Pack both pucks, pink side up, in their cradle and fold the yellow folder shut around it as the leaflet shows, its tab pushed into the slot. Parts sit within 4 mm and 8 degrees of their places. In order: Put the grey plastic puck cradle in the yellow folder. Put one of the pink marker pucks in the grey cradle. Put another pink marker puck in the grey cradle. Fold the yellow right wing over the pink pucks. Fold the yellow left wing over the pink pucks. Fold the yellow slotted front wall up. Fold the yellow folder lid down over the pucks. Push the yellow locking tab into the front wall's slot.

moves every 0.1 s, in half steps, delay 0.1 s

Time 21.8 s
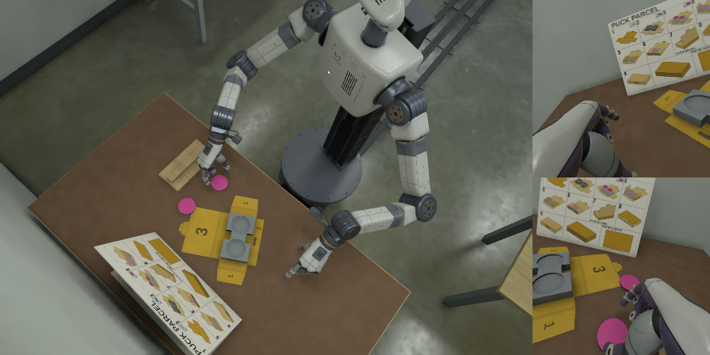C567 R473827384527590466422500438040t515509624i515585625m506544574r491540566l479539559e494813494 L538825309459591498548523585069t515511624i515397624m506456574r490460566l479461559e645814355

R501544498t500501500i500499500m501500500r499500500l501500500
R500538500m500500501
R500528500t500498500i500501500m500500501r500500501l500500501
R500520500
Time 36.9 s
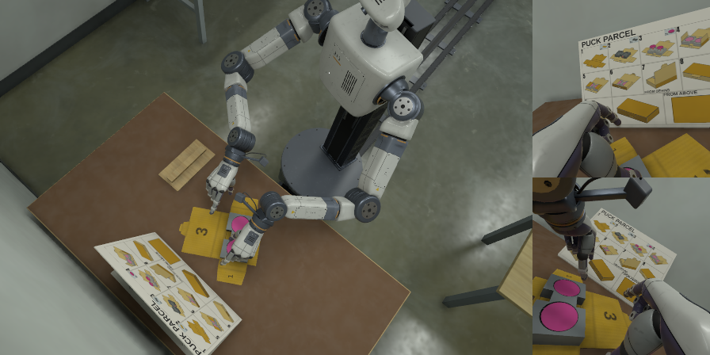C567 R478821359487588455449455427071t515488623i516605624m506544574r490540566l479539559e490800481 L484819317450587492528524593050t515498624i515409625m506457574r490460566l479460558e595808353

L466500467471530502500t500505500i500495500
R500502500 L465502469473530503500t500505500i500496500
L465500469473530503500t500505500i500496500
L466502470473530503500t500505499i500496499
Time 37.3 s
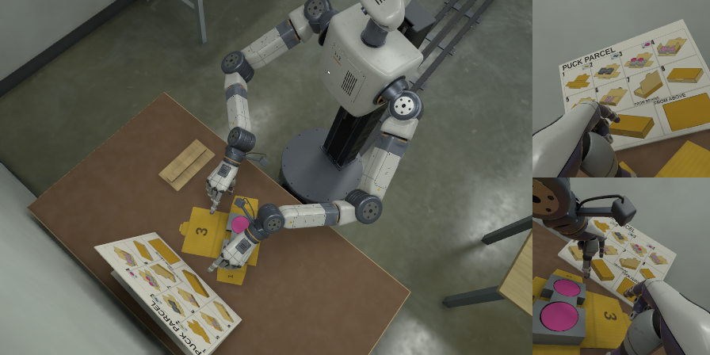C567 R478821359487588455449455427071t515488623i516605624m506544574r490540566l479539559e490800481 L476819310447584486548543576061t515505624i515401625m506457574r490460566l478461559e594804350

L465502472473530503500t500504499i500496499
L466502470474528502500t500504499i500496499
L471500475477524501500
L478500478481520501500
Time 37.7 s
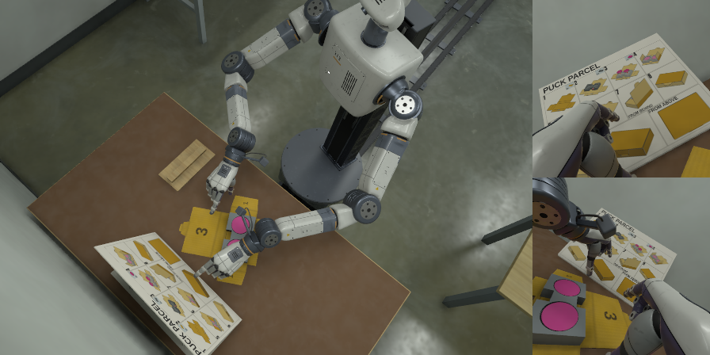C567 R478821359487588455449455427071t515488623i516605624m506544574r490540566l479539559e490800481 L470819305443581482560555558067t515510623i515399625m506457574r490460566l478461559e591799349

L488500489
L497498494496504503500
hold
hold
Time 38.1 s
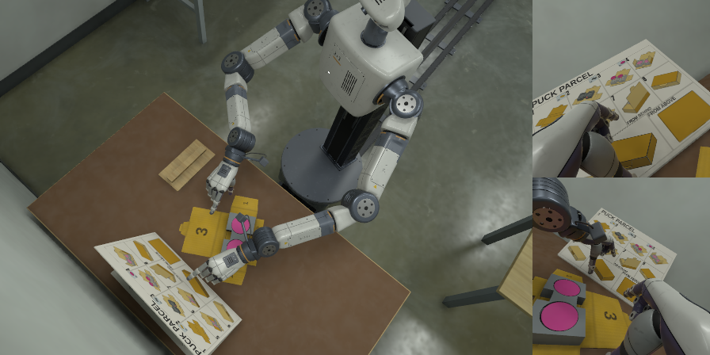C567 R478821359487588455449455427071t515488623i516605624m506544574r490540566l479539559e490800481 L466819301441578480565561545071t515512623i515396624m506457574r490460566l478461559e588794347

hold
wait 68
Rt500510501i499494501 L500502500t500494501i500507501
R500504500i499488501 L500504500t500489501i500512501
R500510500501500503500i500488501 L499508502498498499500t500487501i500511501
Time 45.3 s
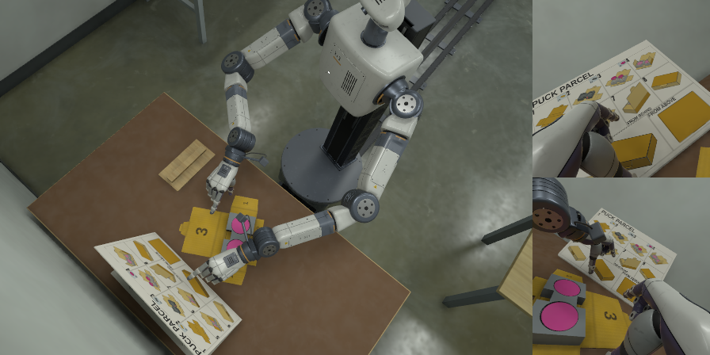C567 R478821359487588455449455427068t515490623i515603625m506544574r490540566l479539559e490800481 L466819301440578480565561545069t515511623i515398625m506457574r490460566l478461559e588794348

R501518498503500506500t500506500 L496512503495496497500t500490502i500505501m500500499r500500499
R502530497506500510500t500508501i500499501m500500499r500500499 L495522504491496495500t500496500i500499499m500499500r500499500
R504542497508502514500t501520500i501487501m500500497r500500498l500500498 L495530504490496494500t500490500i500508500m500500499
R505546496508502514500t500501500i500499499m500499500r500501500l500499500 L495538504490496494500t501476499i501524499m500500497r500499498l501499498
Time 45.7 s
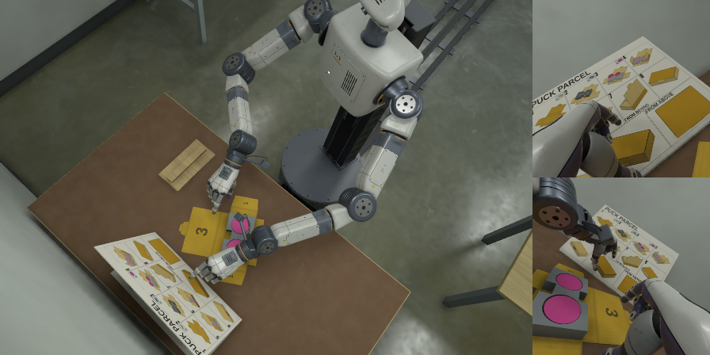C567 R478825359483589457451455425050t515503625i515592626m506544574r490540566l479539559e491801481 L465822301443578476566562544050t515497625i515408626m506456574r490460566l478461559e587797349

R506542497507500513500m500500501r500500501 L496542507488498493500t500502499i500499499m500500501r500500501l501500501
R504532497r500500501l500500501e506506497 L498538503490500494500
R504524500 L500530504494500494500r500501501
R507514499i500501500 L502522501t500506500
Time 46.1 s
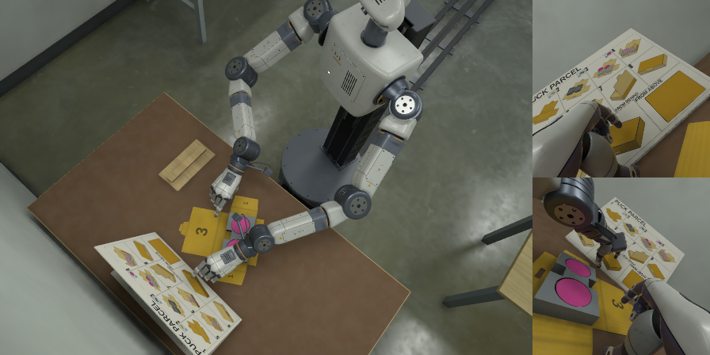C567 R478833358477589461454454424049t515503624i515590625m506544574r490540566l478539559e493804479 L465830302446579470568562540046t515495624i515411626m506456574r490460566l479461560e585802353

R513512498500498500500 L503518499
R514506496 L505512498
R516506495500496500500t502499500 L509508496500498500500
L512508495
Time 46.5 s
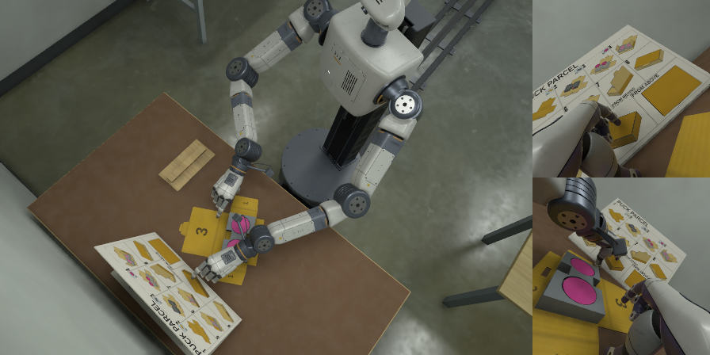C567 R480834358477589461455454423048t513504624i515591625m506544574r490540566l478539559e494805479 L466833302447579469568561540049t516496625i515409625m506456575r490460566l479461560e585803355

R506504497t504497500 L515506494501498498500
R506504497 L524506490502496497500t497504499
R510504494500498500500t505496500 L535506487504494493500t497505499
R511504492500496500500 L541506484505494491500t497506499e536494476
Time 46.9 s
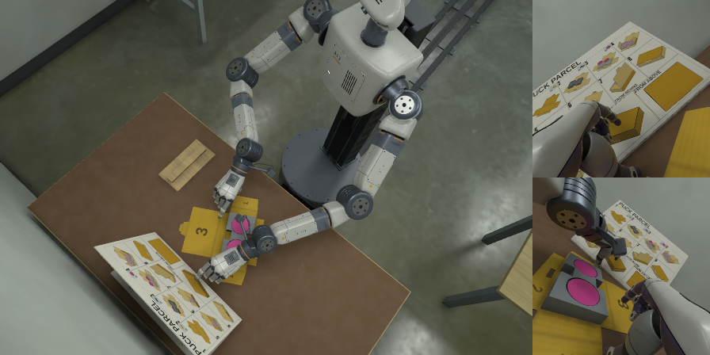C567 R482834358477589460456454423048t513504624i515591625m506544574r490540566l478539559e494805479 L469833301449580469568560542046t517494625i515409625m506456575r490460566l479461560e587804354

R509504491500496500500t505495500 L541506484505494491500t497507499e536492476
R509504491500496500500 L544506483505492491500t497507499e534494480
R509506491501496498500 L546508487506492490500t497507499
R511506492501496498500t504496500 L549508486509490489500t497508499
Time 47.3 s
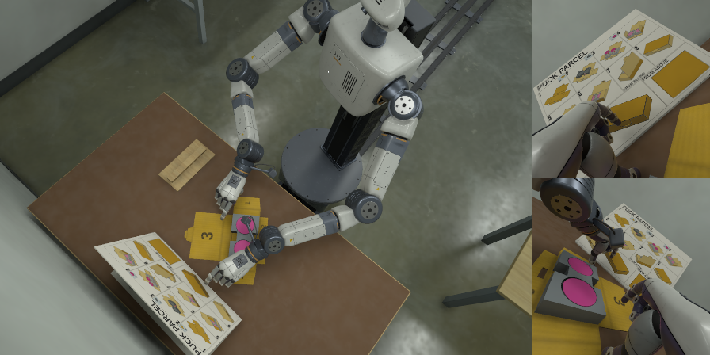C567 R484834356478589460459454421050t515503624i515591625m506544574r490540566l478539559e494805478 L478833298455584469569555547048t515495624i515409625m506456575r490460566l479461560e594803350

R511506492498496499500 L551510487509490487500
R511506492498494499500 L554508489508490490500t498508499
R511506492500494500500 L561508493505492491500
R511506492500496500500 L564508496503492495500
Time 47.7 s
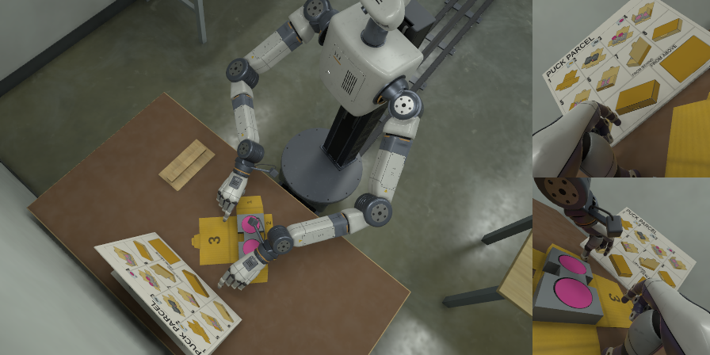C567 R485834355480589459461455420050t514502624i515591625m506544574r490540566l478539559e494804477 L488834297463588471569547555050t515497624i515409625m506456575r490460566l479461560e601802347

R514506492500496500500 L567508498501490498500
R514506492498494499500 L567508503500490500500
R514506492498494499500 L568508506501490498500
R513506493500494500500 L568508510501490498500e566500496
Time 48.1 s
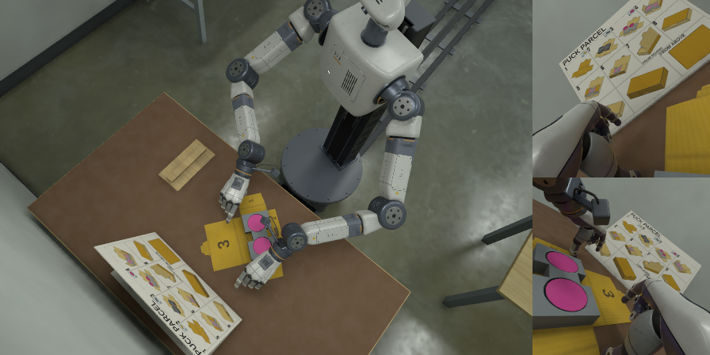C567 R488834354481589459464455418050t515502624i515591625m506544574r490540566l478539559e494804477 L499834297466589470566546559050t515498624i515409625m506456575r490460566l479461560e613804345

R515506494500494500500 L568508513500490500500
R515506494500494500500 L570508518500490500500
R516506495498494499500t505498500 L569508520500492500500
R516506495498494499500 L565508522501492498500t498506499
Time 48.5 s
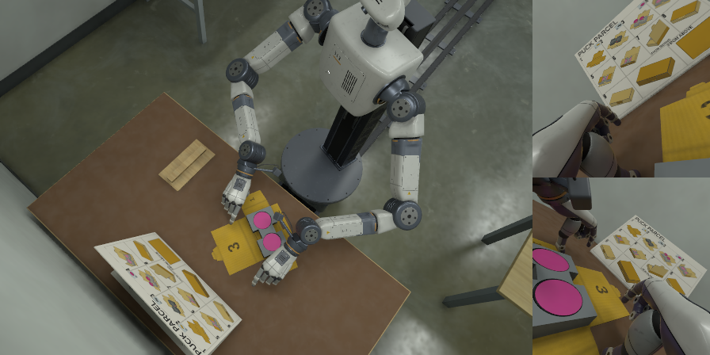C567 R490834353483589458468455417050t515502624i515591625m506544574r490540566l478539559e494803476 L515834300468589467561546564050t515497624i515409625m506456575r490460566l479461560e626804344

R515506497 L564508524501492498500
R515506497500496500500 L561508529500492500500t498506499
R514506499500494500500t503497500 L560506531500492500500t499506499
R514506499500494500500 L559506535500492500500t499505499e554482502
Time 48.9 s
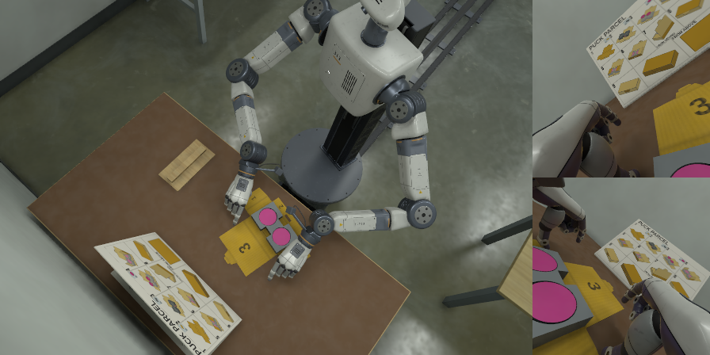C567 R493834353485589457471455416049t516503625i515591625m506544574r490540566l478539559e494803476 L527834305470589466558546568049t515496624i515409625m506456575r490460566l479461560e638803345

R514506499500494500500 L555506537501494498500
R515506502 L549506539501496498500t500505500
R516506504499494497500t502496499 L547506540500496500500t501505500
R520506513499494497500 L544506540500496500500t502504500
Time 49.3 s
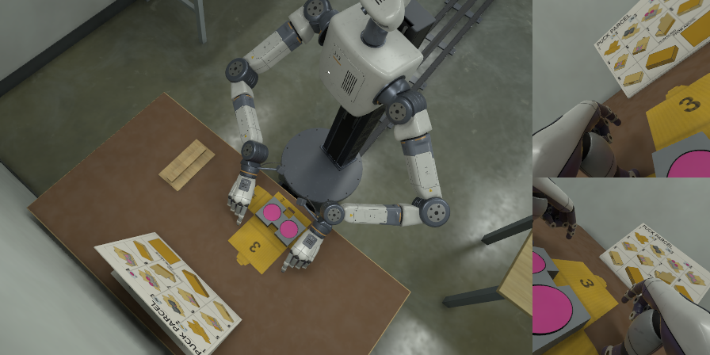C567 R496834353486589457474455415049t516504625i515591625m506544574r490540566l478539559e494803476 L538834312472589465555545570048t515496624i515409625m506456575r490460566l479461560e648799346

R526506523500494500500t502495499 L541506541500496500500
R530504533500496500500e492508527 L535504540t502506499
R531504535500496500500t501494500 L531504540500498500500
R530504537500494500500t500494500 L528504536501498498500
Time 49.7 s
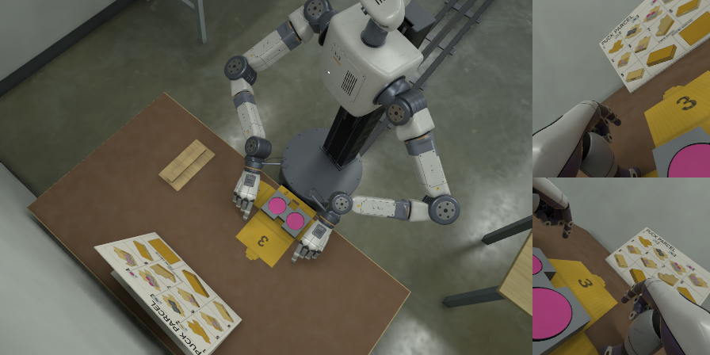C567 R500834357488589456477455414048t517504624i515591625m506544574r490540566l478539559e493804480 L545834319472589464553546571047t517494624i515409625m506456575r490460566l479461560e655796347

R529506534500494500500 L525504534501498498500t502506500
R525506532 L518504526500498500500
R523506529501496498500t500494499 L513504518500498500500
R514506519t500493499 Lt501505500
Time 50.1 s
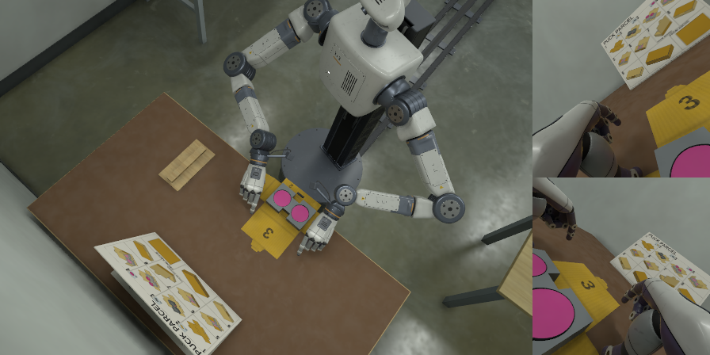C567 R507834364489589455480454413049t516504625i515591625m506544574r490540566l478539559e492806486 L550834326473589463552546572048t519495624i515409625m506456575r490460566l479461560e658794347

hold
L499506502
Rt500493499 Lt499505499
hold
R495500497 L495500497t499506499
R489492491 L490490490t499506500
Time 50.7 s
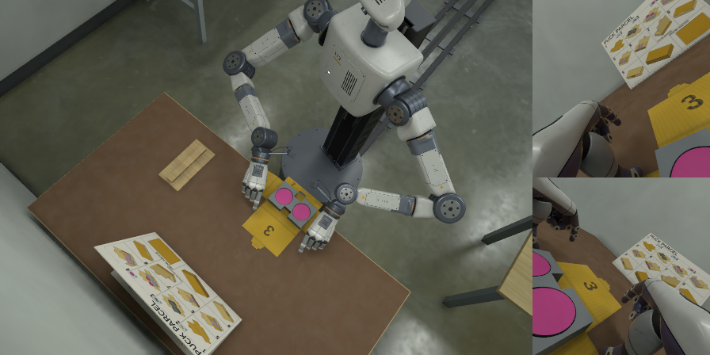C567 R508834366490589456481455413049t515503624i515591625m506544574r490540566l478539559e491806488 L551835327473589463552545572048t519495624i515409625m506456575r490460566l479461560e659794348

R489484475499502497500t500501498i500497497 L486480488501504498500
R496480457496506491500t500509500i500495501 L487472495504510497500t498501500
R506490439495510484500t500519500i500486500m500500498r500500498l501500499 L493478505507518492500t497498501
R514510425494514478500t500503499i500498497m499500500r499500500l501500500e540514435 L498490515510526490500t497497501
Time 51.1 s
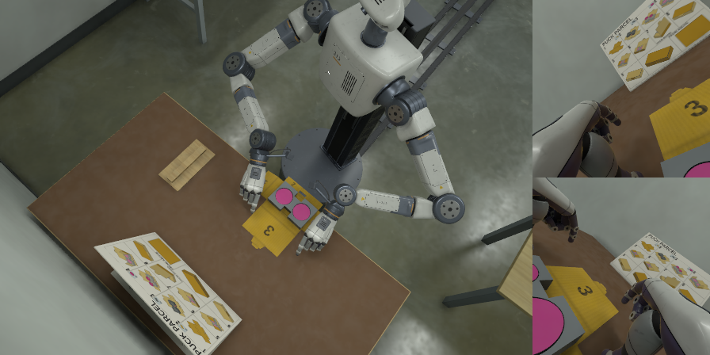C567 R506832361492589455478455414049t515502623i515588624m506544574r490540566l478539559e492805484 L548832325474590465555544571053t518501624i515409625m506456575r490460566l479461560e658793346

R514524430495512481500t500502493i500499492m500500501r500500501 L500500521512532486500
R510528453496508486500i500504492m500500501r500500501l500500501 L499506522512534486500
R504528477498506492500t500500493i500499492 L496504523512534486500
R502526492t500505495i500497498 L496506523513534484500
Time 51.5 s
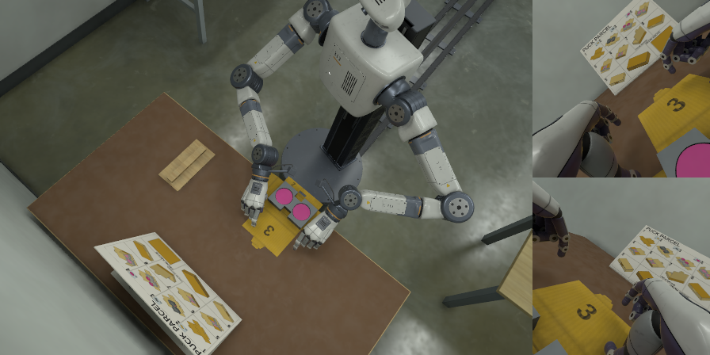C567 R509834349499588453467455417039t516509620i515583619m506544574r490540566l479539559e499807473 L548831328476594475569535563051t515498624i515409625m506456575r490460566l479461560e660785344

R501522498t500512497i501489498m500500497r500500498l500500498 L496504523513534484500
R500516500t501519496i502483496r500500497 L497506521515532485500
Rt501517496i502483494m500500497r500500497l501500497 L497508521514532487500
Rt501510498i501491497m500500497r500500497l501501497 L498508520514532487500
